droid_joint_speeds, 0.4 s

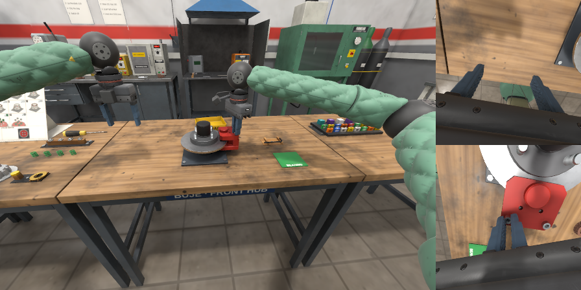R joints 98 43 -83 109 99 -100 -45, 720 -142 119, 0 0 -100, 92 39 0, 10. L joints 107 54 -85 112 -74 103 -124, 683 259 192, 0 0 -100, -6 -100 0, 80. Torso joints 478. Base. Head -6 31. Camera 151 -9 410, 85 -9 -53, -10 -99 0

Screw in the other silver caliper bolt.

[0.07, 0.00, -0.09, -0.01, 0.04, 0.06, 1.92, 1.00, 0.00, 0.00, 0.00, 0.00, 0.00, 0.00, 0.00, 0.27, -0.002, 0.000, 0.000, 0.000, 0.00, 0.00]
